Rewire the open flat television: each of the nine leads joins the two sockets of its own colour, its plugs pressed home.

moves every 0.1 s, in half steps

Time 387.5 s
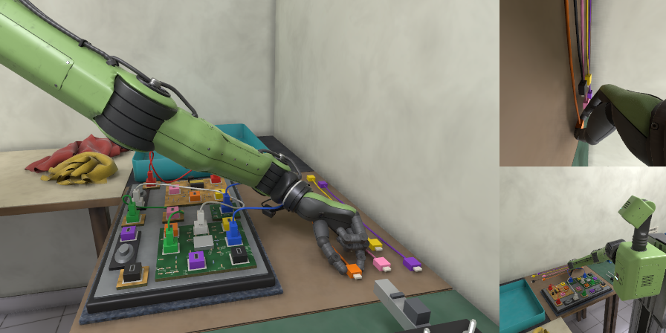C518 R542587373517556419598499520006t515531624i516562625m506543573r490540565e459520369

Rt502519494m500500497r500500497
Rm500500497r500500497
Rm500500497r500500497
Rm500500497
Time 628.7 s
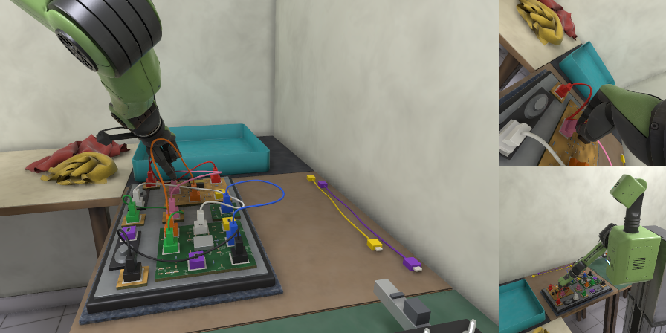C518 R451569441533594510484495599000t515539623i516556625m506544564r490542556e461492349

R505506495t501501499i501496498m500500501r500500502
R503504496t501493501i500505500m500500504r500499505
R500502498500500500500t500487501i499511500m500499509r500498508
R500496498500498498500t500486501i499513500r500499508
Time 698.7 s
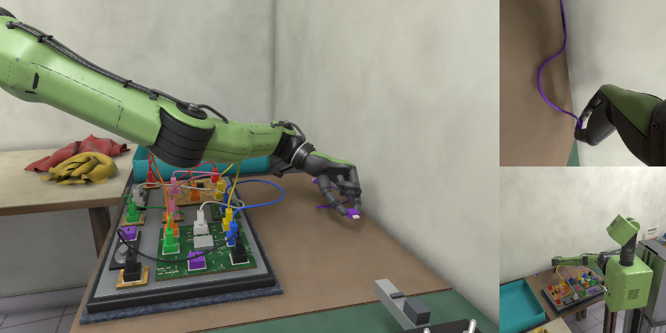C518 R550576407521557421597496524007t514530624i516559625m507545563r490542556e471531384

R500448500e502454500
R500444500e502452500
R498448498e502454500
R498450498e500454500
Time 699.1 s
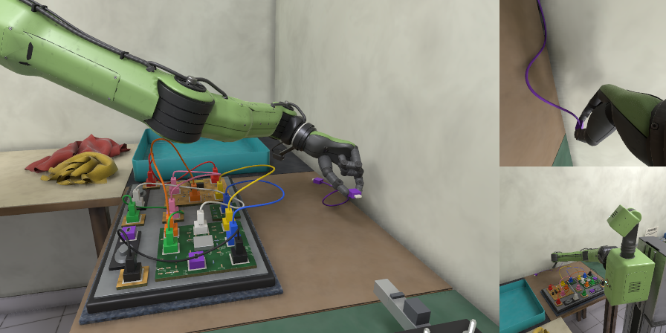C518 R551566407521556420597496523007t514530624i516559625m507545563r490542556e471521384

R498454498e500456500
R498456500e500456500
R498456500e500456500
R498454498e500456500
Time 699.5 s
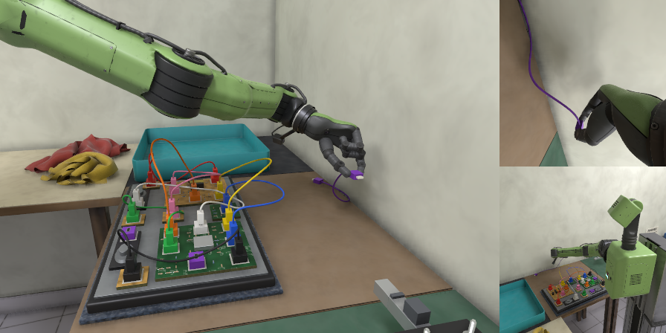C518 R550555407521556420597496523007t514530624i516559625m507545563r490542556e471511384

R498450498e500454500
R498450498e500454500
R500452500e500456502
R498454500e500456502
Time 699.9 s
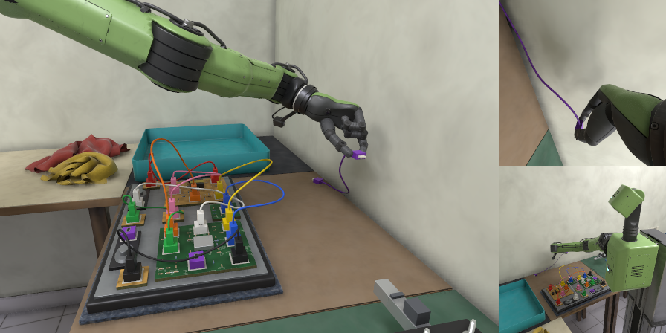C518 R551544407521556420597496523007t514530624i516559625m507545563r490542556e471501384

R498456498e500456500
R498454498e500456500
R498452498e500456500
R498452500e500456500
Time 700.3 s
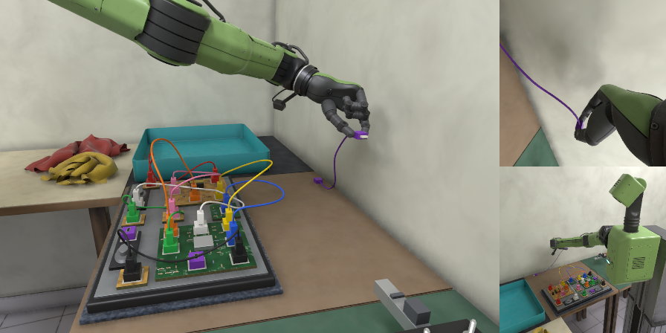C518 R550536407521556420597496523007t514530624i516559625m507545563r490542556e471491384

R498452500e500456502
R498454500e500456502
R500454498e500456500
R500456498e500456500
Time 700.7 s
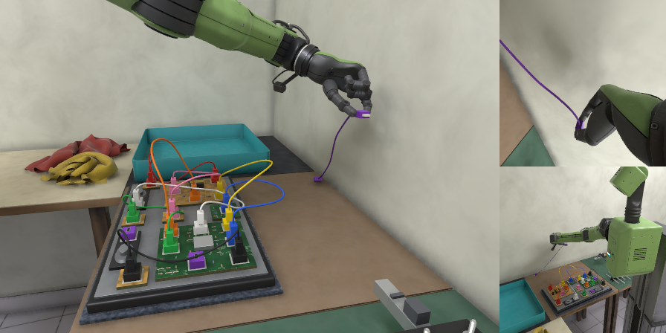C518 R551525407521556420597496523007t514530624i516559625m507545563r490542556e471481384

R498462500e498458500
R498472500e498466500
R498482500e498480500
R500492500
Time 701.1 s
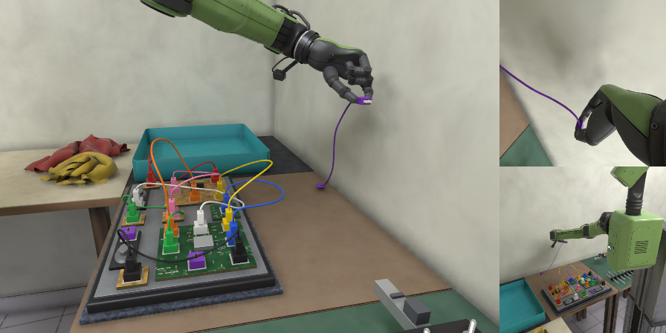C518 R550519407522557421597496524007t514530624i516559625m507545563r490542556e471473384

hold
hold
hold
hold
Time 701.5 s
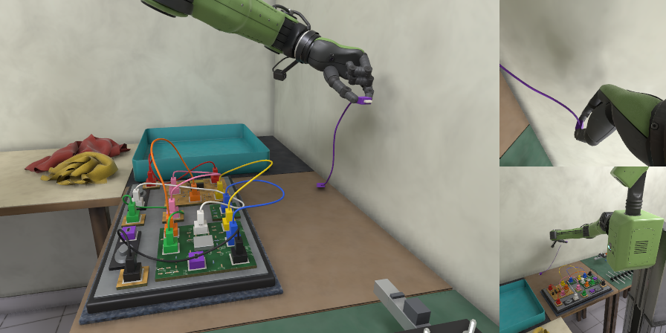C518 R551519407521557421597496524007t514530624i516559625m507545563r490542556e471473384

B500500498
B500500487
B500500470
R501500496 B500500452
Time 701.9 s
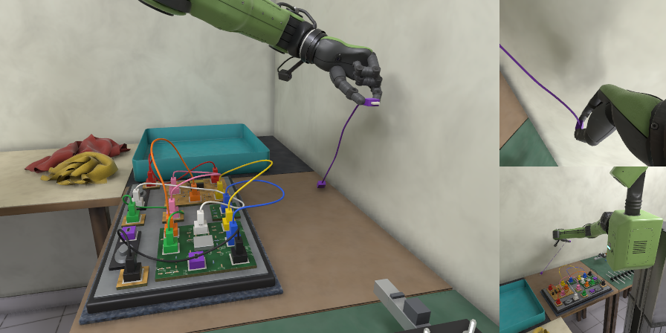C518 R552519395517557419598496518007t514530624i516559625m507545563r490542556e471473379

Rt504519494r500501500 B500500441
R501500494 B500500436
B500500440
R498498502 B500500450
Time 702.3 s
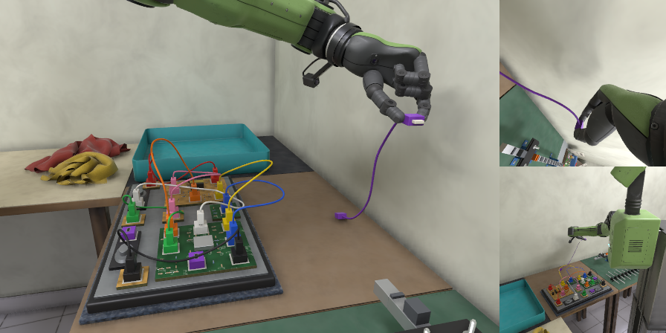C518 R552520357502557418600496500007t515530624i516559625m507545563r490543556e469473357

B500500465
B500500483
R499498506
hold
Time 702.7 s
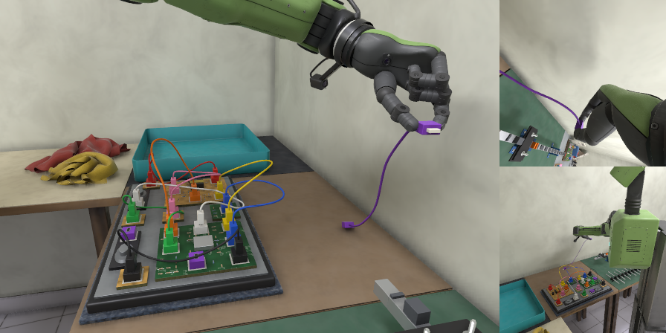C518 R551519348498557418600496495007t515530624i516559625m507545563r490543556e468473349

hold
hold
hold
R475506506497502495500t501519494
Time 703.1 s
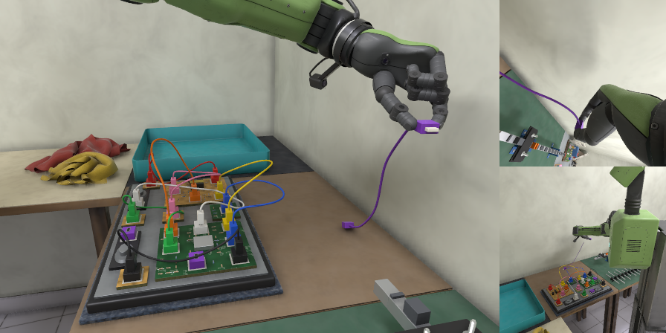C518 R551519349498557418600496495007t515530624i516559625m507545563r490543556e468473349

R445512513495504491500
R418520518497502483500
R400520517500498478500
R408518512504494478500
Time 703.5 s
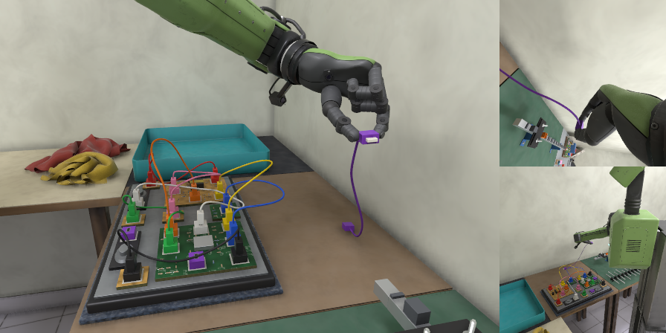C518 R535523352505555417599485495007t514530624i516559625m507545563r490543556e464473340

R431512510507492483500
R441512510509492485500
R437514511513490486500
R419518512521490483500
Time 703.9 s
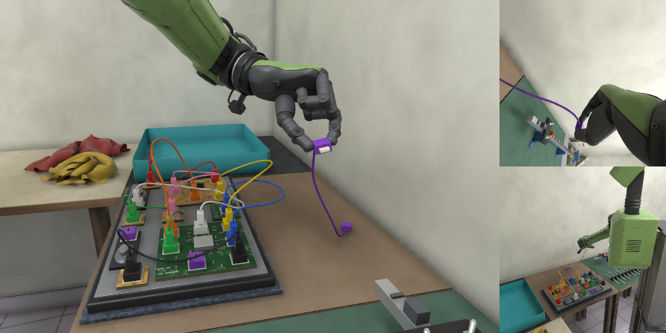C518 R521526354518560422596473501007t514530624i516559625m507545563r490543556e462468332

R400520513534490482500
R394520512544496481500
R396520512551504485500
R401520511557512488500
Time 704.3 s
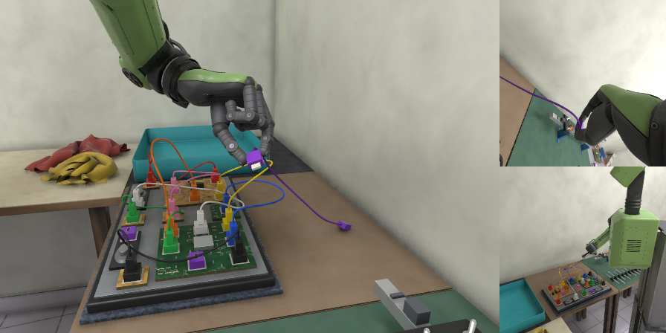C518 R498531358530580447591460491007t514530624i516559625m507545563r490543556e461461325

R407520510559520490500
R413520509558528492500
R421522509558534494500
R430526506554538495500
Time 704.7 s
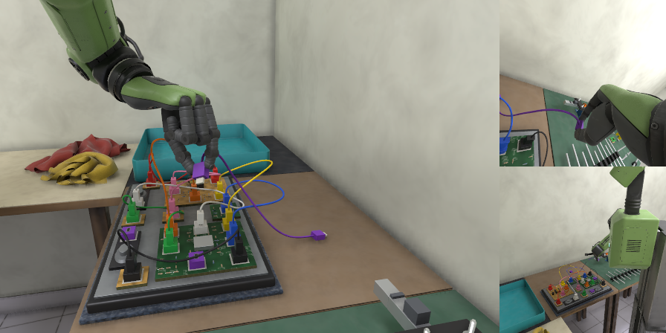C518 R481536360528593476585464460007t514530624i516559625m507545563r490543556e456462320

R438530507549542496500
R450538507545546496500
R460546507543548495500
R470556507538550494500
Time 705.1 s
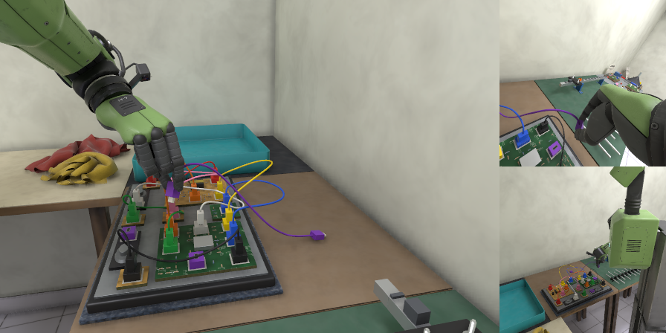C518 R470545363528596502560485422007t514530624i516559625m507545563r490543556e443474314

R481564507531552495500
R493570507523548496500
R503572507517540497500
R505560505508528499500
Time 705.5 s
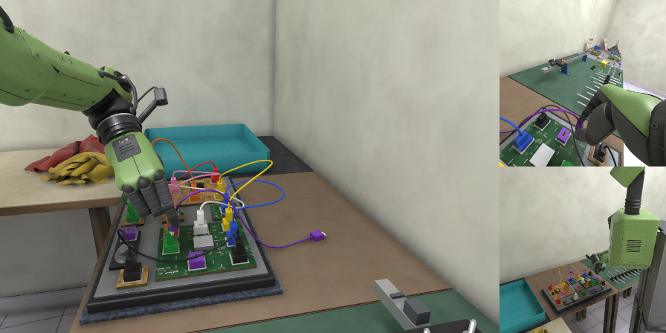C518 R469558364532594508533496406007t514530624i516559625m507545563r490543556e431489318

R506542503504518501500
R504526501502510500500
R502514500500504500500
hold
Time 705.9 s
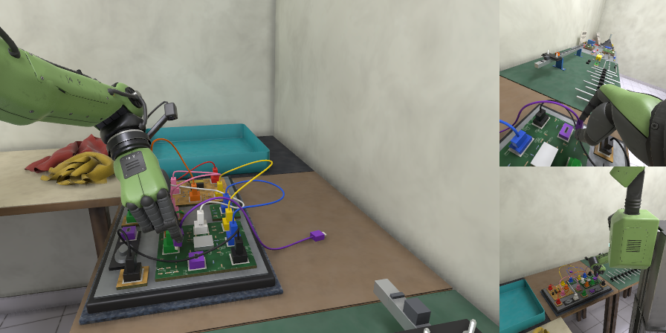C518 R470565364532594506524498403007t514530624i516559625m507545563r490543556e428494321

R500500500500500500500t504519494
R500500500
hold
hold
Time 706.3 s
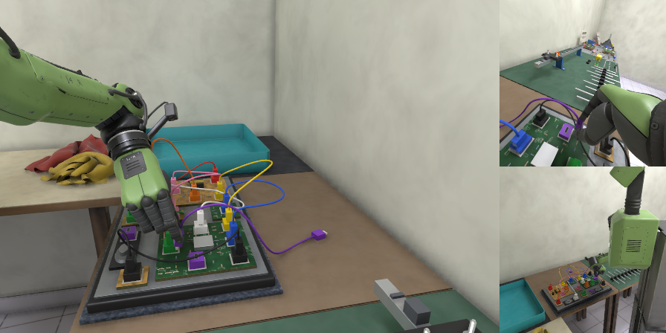C518 R470565364532594506524498403007t515530624i516559625m507545563r490543556e428495321

hold
hold
R498500500
hold
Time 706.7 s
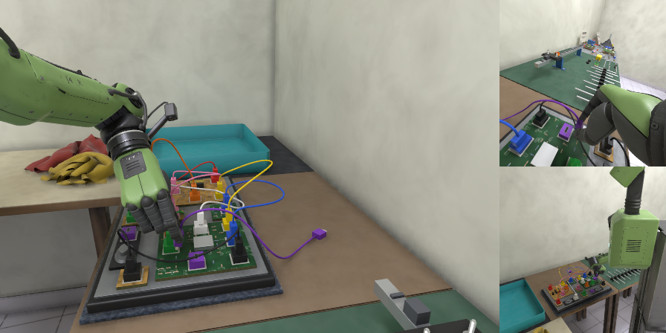C518 R470565364532594506524498403007t515530624i516559625m507545563r490543556e428495321

hold
hold
hold
hold
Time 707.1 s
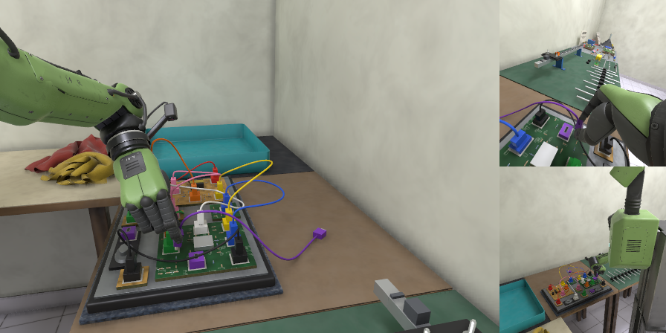C518 R470565364532594506524498403007t515530624i516559625m507545563r490543556e428495321

hold
R518506503501502496500
R534512504501504494500
R536514504501504496500t501519494
